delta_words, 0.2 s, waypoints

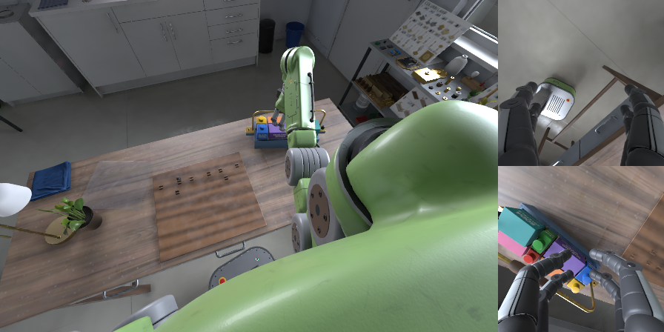R 142 578 534, 1 100 1, -72 1 -69, 26, tips 18 -21 147, 18 21 147, -18 21 147, -18 -20 146. L -533 663 -337, 0 100 0, -84 0 55, 126, tips 18 74 147, 18 -74 147, -18 -74 147, -18 74 147. Base. Head -30 60. Camera 788, 0 87 50, 100 0 0

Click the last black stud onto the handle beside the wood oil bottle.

R left 51 down 11 near 19 tipnear 1 cw 3 close 1i500499500m500499500r500500500 L tipaway 0 B500500500
